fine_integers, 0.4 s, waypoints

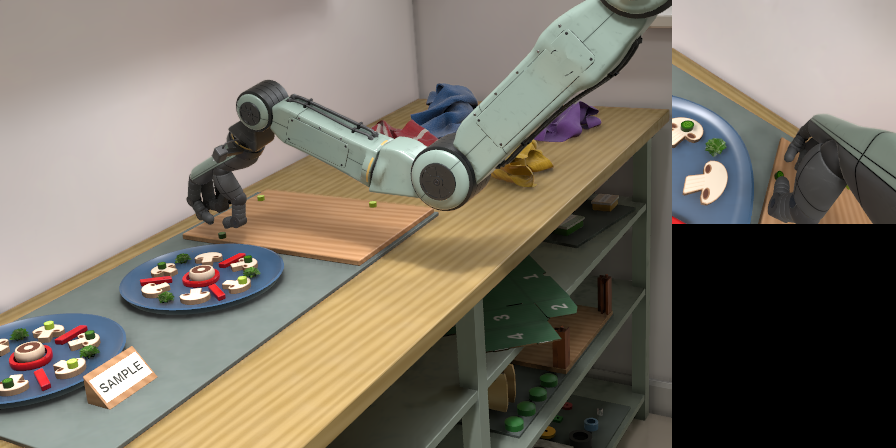R 826 19 42, 2 0 -100, 99 -15 2, 14, tips 22 32 128, 23 80 130, 8 52 89, -13 48 80. Base. Camera -275 1278 627, 53 -78 -34, -84 -53 -10
82634,1928,4186,23663,20380,262,1427,2166,3248,12848,2308,7966,13018,820,5203,8947,-1346,4816,7963,0,0,0

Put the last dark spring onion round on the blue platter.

82604,1166,2897,23664,20343,245,1481,2173,3249,12848,2294,7968,13010,821,5206,8961,-1348,4802,7967,-3,0,-6
